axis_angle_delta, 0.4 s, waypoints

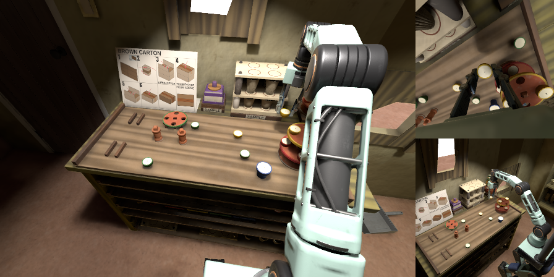R 655 -92 158, 0 1 -100, -28 -96 -1, 39. Base. Head 8 45. Camera 1 146 606, 70 10 -71, 14 -99 0

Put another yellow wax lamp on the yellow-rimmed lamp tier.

position: -4.9 -6.2 3.8; rotation: -0.54 0.83 -0.13 0.2; gripper: 2.8
head: 0.1 0.1
